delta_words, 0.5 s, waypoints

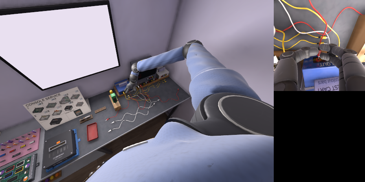R -83 855 649, -21 98 3, -86 -17 -47, 2, tips 0 -14 159, 15 9 161, -15 12 162. Base. Head -29 52. Camera 926, 0 79 62, 100 0 0

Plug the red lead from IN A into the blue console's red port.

R left 6 down 1 away 13 tipaway 0 close 2t500518488i500486491m500483489 B500501500
